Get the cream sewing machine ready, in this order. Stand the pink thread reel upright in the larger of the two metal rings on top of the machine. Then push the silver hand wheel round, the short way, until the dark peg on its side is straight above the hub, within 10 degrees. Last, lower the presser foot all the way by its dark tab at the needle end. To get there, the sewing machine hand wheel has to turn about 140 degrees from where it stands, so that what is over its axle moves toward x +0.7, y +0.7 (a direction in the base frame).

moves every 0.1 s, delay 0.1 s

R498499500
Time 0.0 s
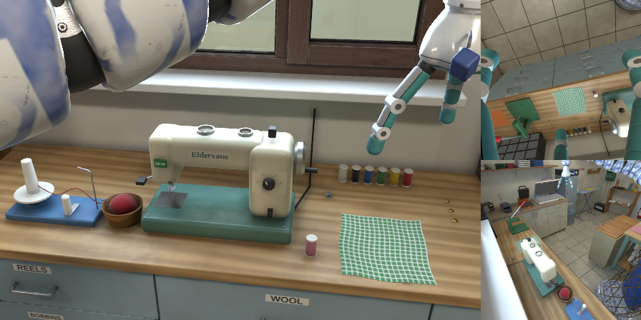C529 R557561371500600500441500581142t500418647i571541647m429541647e503498334

R498501500
R498508501e501509500
R498517501e501519500
R498527500e501528500
R498532500e501532500
R498534500e500533499
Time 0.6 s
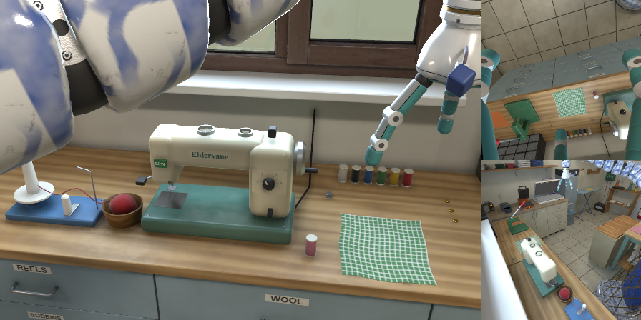C529 R557566371500600500441500581142t500418647i571541647m429541647e503503334

R498531500e501532500
R498524500e501528500
R498514500
hold
hold
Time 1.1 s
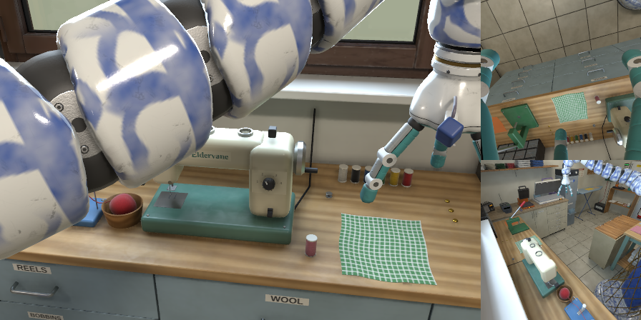C529 R557578371500600500441500581142t500418647i571541647m429541647e503515334

hold
R497506508503500500500t500509500i492495500m508495500
R497514517507501501500t500512500i490494500m510494500
R495522527510501502500t500511500i490495500m510495500
R495527533512501503500t500508499i491495499m509495499
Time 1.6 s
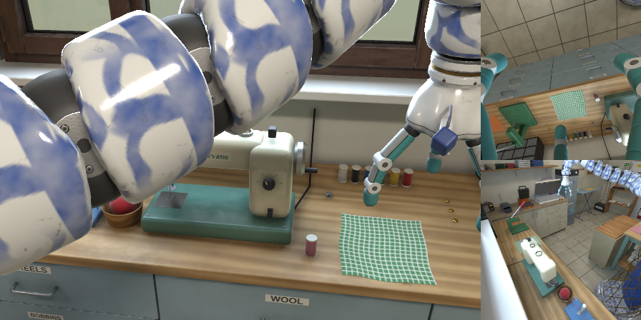C529 R557581374499600504442496581128t500428647i562536647m438536647e504518334

R493532541514501503500t500506500i491495500m509495500
R492536547515502503500t500505500i491494500m509494500
R491538552515502502500t500506500i490494500m510494500
R489539554514502502500t500507500i490494500m510494500
R487540555513502502500t500508500i490495500m510495500
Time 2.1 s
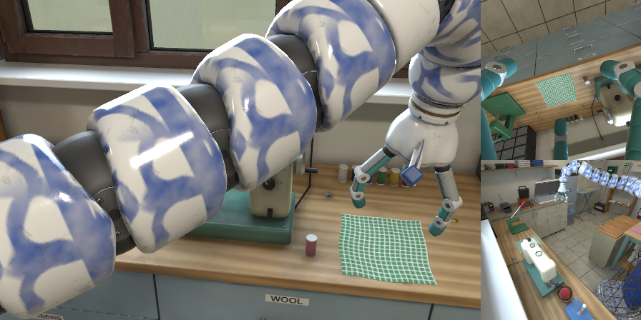C529 R555595392495597523444478580100t500438647i548528647m452528647e505531336

R486539555511502501500t500508500i490494500m510494500
R487535548509502501500t500508500i490494500m510494500
R489528540507502500500t500508500i490494500m510494500
R491522532505502499500t500508500i495497500m505497500
R491519529504502499500t500511500i496498500m504498500
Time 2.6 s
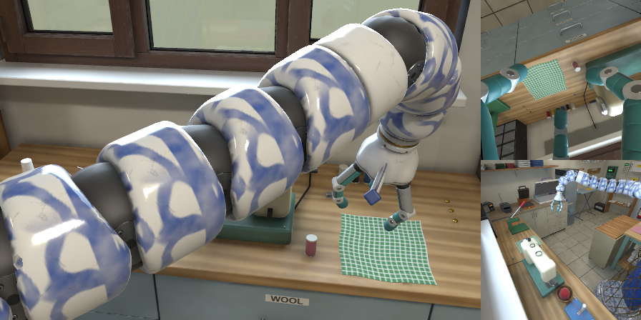C529 R550610412493593536447466578070t500450647i534520647m466520647e504545344

R490520531503502499500t500512500
R489522534503501499500t500505499i491495498m509495498e486558536
R489525537503502499500t500502500i499499500m501499500e483562540
R488530542503502498500t500502500e480563546
R484541551503504498500e476561551
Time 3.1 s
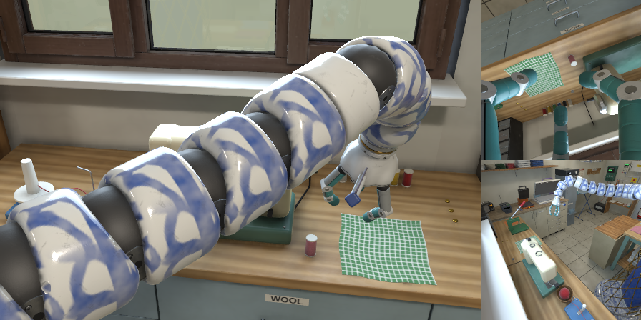C529 R548617424494592539447464577054t500461646i529516646m471516646e502555352

R482548561503505498500i502501500m498501500e475554553
R480552565502505497500t500501500
R482548562501505496500
R485544555500505494500
R487544551499505494500
